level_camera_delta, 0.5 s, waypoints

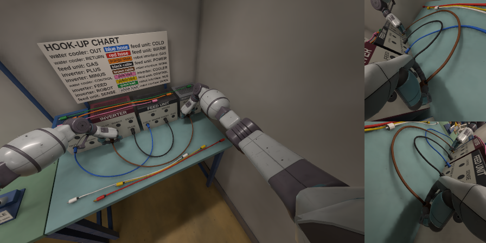R 44 690 776, 5 93 35, -88 21 -43, 6, tips 26 39 132, 27 75 135, 9 56 79. L -453 690 526, -22 95 22, -89 -11 -45, 6, tips 26 -39 132, 28 -75 136, 9 -56 79. Base. Camera 736, 0 69 72, 100 0 0

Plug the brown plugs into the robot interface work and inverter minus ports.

R497500505500500500494t501519491i504481490m500500500 L497501505499500500494t503481492i503520487m500500499 B500500500
